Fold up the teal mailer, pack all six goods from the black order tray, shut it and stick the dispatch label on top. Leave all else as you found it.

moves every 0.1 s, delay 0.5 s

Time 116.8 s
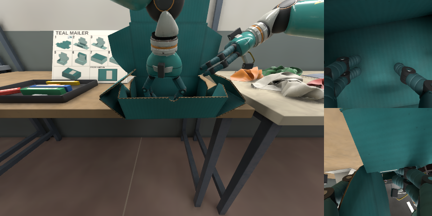C528 R534512347418556504495499400048t500466646i512531647m488532647e609494276 L497535331500596528598505483054t500535646i512465646m488464647e428455301 E500528

Lt500507500
hold
L499511498
Rt500500501 L499499499
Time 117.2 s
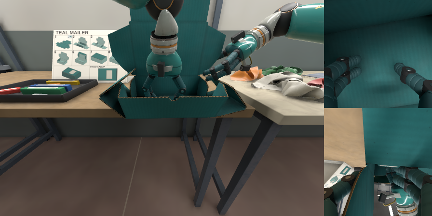C528 R534513346417556503506514401051t500465646i512534647m488533647e608496276 L497534331500596528598505483054t500536646i512465646m488464647e428455302 E500528

L499483499
L499462501t500502500m500501500
Ri500499499 L497449501t500498499i500497500m500495499e493470494
L487449500500499497500t500497499e478470490
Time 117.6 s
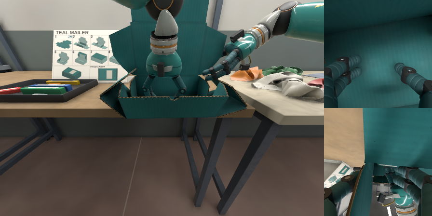C528 R534513346418557503507515401051t500466645i512534647m488533647e608495276 L497534331500596529598505483055t500537645i512465646m488466647e428455302 E500528

L475454500500498493500t500501499i500494500m500491499e460475485
Ri500499500 L462464499500497488500t500503500i500494500m500493500
L453473499500497484500i500496500
Ri500499501 L449484501499495480500t500505500i500495500m500494500
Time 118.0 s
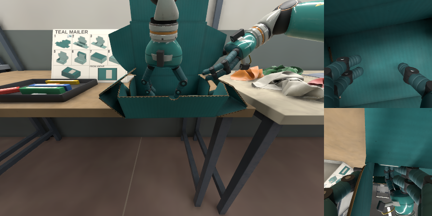C528 R534513346418557503507515401051t500465646i512535647m488533647e608495276 L496523330499596528598506482059t500542646i512465646m488468647e426446300 E500528

L450491505499494477500m500496500
L454500508499494474500t500503500
L459507510499494473500
L463512512500493473500e463515459
